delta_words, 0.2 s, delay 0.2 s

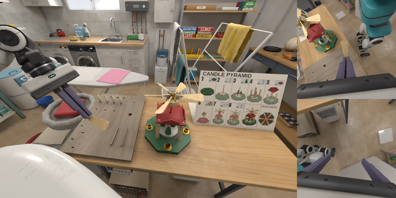R 470 379 -194, 0 100 0, 86 0 -51, 128. L -224 288 269, 46 88 -15, -47 9 -88, 3. Base. Head 31 39. Camera 511, 0 63 78, 100 0 0

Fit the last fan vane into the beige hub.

R right 0 L right 105 up 57 away 17 tipaway 3 cw 16 tipright 4 close 3 B500500500 E499500
